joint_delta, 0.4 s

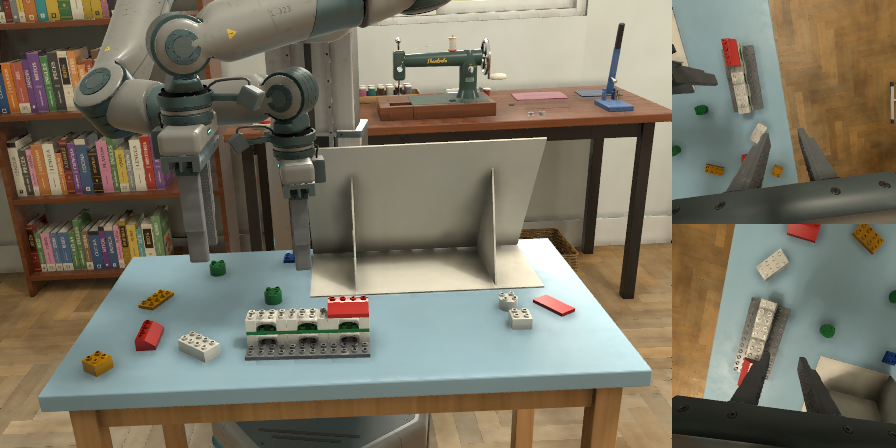R joints 53 3 -78 90 -128 97 152, 507 95 126, 0 0 -100, -95 -30 0, 46. L joints 81 9 -97 68 85 -79 -21, 691 8 220, 0 0 -100, 99 16 0, 46. Torso joints 844. Base. Camera 1476 336 557, -92 -17 -36, -17 98 -5

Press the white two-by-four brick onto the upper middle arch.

R529661456710560497282500 L490492495497493509472500 B500500500
